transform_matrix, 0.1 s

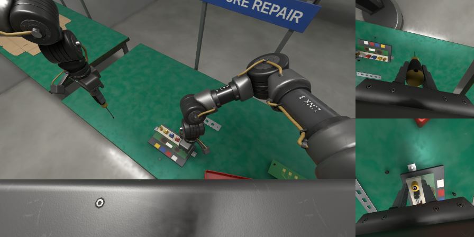R 360 -53 836, 0 0 -100, -82 58 0, 35. L 471 301 1074, -1 0 -100, 60 80 0, 32. Base. Head 0 60. Camera 117 0 1527, 50 0 -87, 0 -100 0
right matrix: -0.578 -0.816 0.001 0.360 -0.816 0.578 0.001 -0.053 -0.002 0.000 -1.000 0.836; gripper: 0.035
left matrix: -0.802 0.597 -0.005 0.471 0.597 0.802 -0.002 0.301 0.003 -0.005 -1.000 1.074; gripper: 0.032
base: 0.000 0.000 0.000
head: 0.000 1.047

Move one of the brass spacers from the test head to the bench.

right matrix: -0.579 -0.816 0.001 0.361 -0.816 0.579 0.002 -0.053 -0.002 0.000 -1.000 0.836; gripper: 0.012
left matrix: -0.802 0.597 -0.005 0.471 0.597 0.802 -0.002 0.301 0.003 -0.004 -1.000 1.074; gripper: 0.000
